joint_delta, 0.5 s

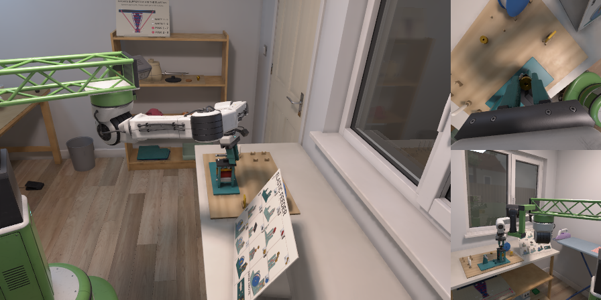R joints 59 102 -98 105 -94 83 105, 789 -99 966, 13 -22 -97, -85 -53 0, 26. Torso joints 378. Base. Camera 109 -1098 1659, 47 74 -47, 85 -52 3

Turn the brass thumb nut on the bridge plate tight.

R512479509470541498454503 B500500500
